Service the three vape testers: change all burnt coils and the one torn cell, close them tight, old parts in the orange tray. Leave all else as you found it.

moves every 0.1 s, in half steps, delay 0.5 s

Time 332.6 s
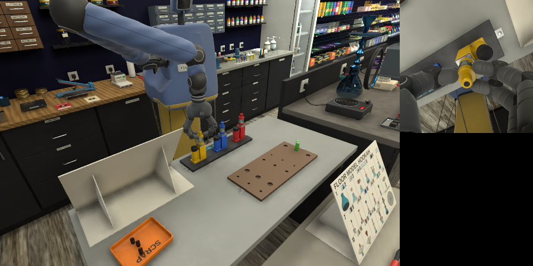C530 R496627473500600500402500519017t500478658i515517660m485517660e401494451

R501496504500598500500e493512497
R501496504498598500500
R501498506498596500500
R501498504500596500500e493512497
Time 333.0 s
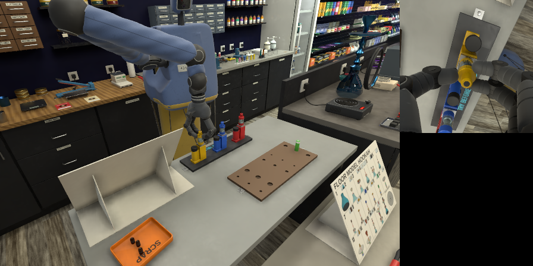C530 R496627473500600500432500573017t500477658i515517660m485517660e400496451

R501498504500598500500
R501496504498596500500
R501496504498596500500e495512497
R501498504500596500500
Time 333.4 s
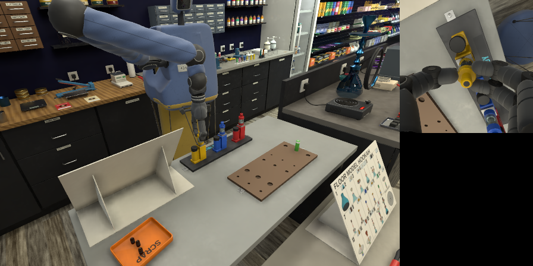C530 R496627473500600500507500600017t500477658i515516660m485516660e399499450

R501498504500596500500e496510499
R501498504500596500500
R501498504498598502500
R501498504500598502500e495512497
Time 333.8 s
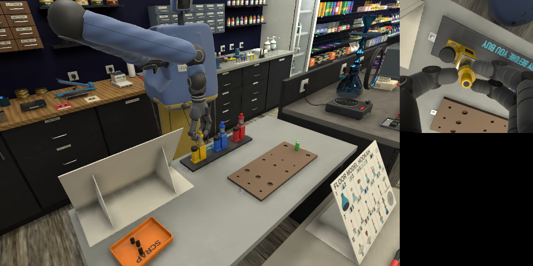C530 R496627473500600500572500570017t500477658i515517660m485517660e399500449

R503498504500596500500
R501496504498592500500e491510497
R501496504498580500500
R503498504500564500500t500505498i500496499m500496499
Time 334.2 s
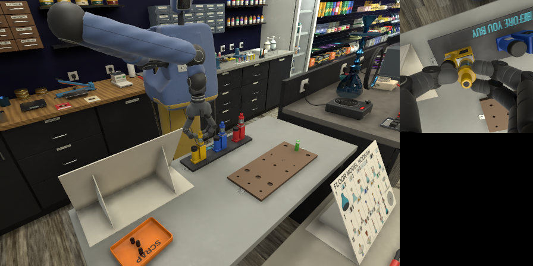C530 R496627473499600500600501504017t500477658i515517660m485517660e399503448

R501498504500540500500t500501500i500499500m500499500e494506499
Rt500499500i500501500m500501500
R503498504500480500500t500497500i500502500m500502500
R502498502500448500500t500496499i500503499m500504499
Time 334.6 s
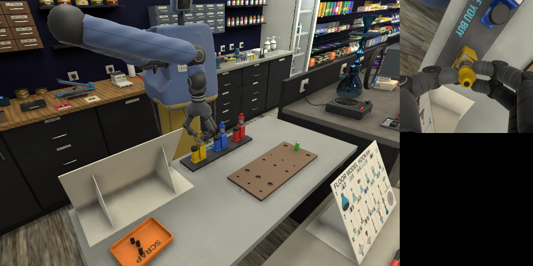C530 R496627473500600500586500449017t500478658i515517660m485517660e398504448

R500498502500424500500t500496500i500504500m500504500e496496503
R500498502500410500500t500497500i500503500
R501496504500404500500t500500501i500504500m500503500e498494502
R503496504500402500500t500502500
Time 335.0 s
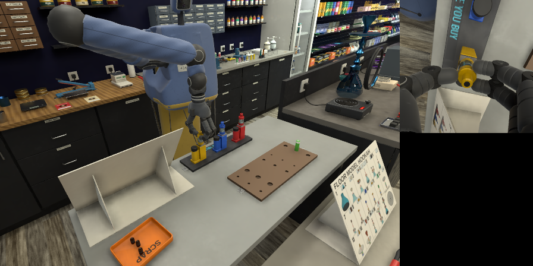C530 R496627473500600500582500443021t500475659i515518660m485519660e398504448

R502496502500402500500t500502500e498494502
R500498502500402500500
R500496502500404500500e497494505
R501498504500404500500
